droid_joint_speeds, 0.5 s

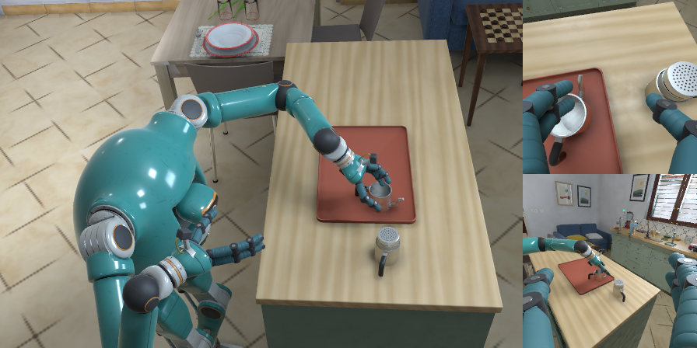R joints 39 56 36 125 -68 74 -100, 363 -231 454, 47 88 -7, 88 -46 14, 126, tips 0 -75 146, 12 74 147, -12 74 147. L joints 66 61 -46 107 -134 77 -35, 604 235 135, 67 1 -74, -3 -100 -3, 83, tips 0 51 145, 12 -49 147, -12 -49 146. Torso joints 477. Base. Camera 750 -956 1415, -28 65 -70, 95 31 -9

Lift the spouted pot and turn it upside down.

[0.00, 0.00, 0.00, 0.00, 0.00, 0.00, 0.00, 0.00, 0.000, 0.000, 0.000, 0.000, 0.000, 0.000, 0.000, 0.000, 0.000, -0.25, 0.27, 0.18, 0.13, 0.06, 0.01, 0.20, 0.34, 0.000, 0.000, 0.000, 0.000, 0.000, 0.000, 0.000, 0.000, 0.000, -0.001, 0.000, 0.000, 0.000]
